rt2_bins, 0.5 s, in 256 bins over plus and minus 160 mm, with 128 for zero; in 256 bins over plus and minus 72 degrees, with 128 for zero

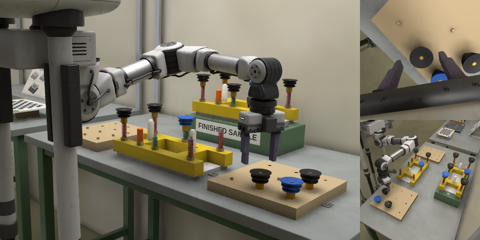R 558 -356 77, 0 1 -100, 92 -39 -1, 74. Base. Camera -397 -976 407, 71 67 -21, 69 -72 2

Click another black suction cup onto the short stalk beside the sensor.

0 126 121 120 128 128 128 84 128 128 128
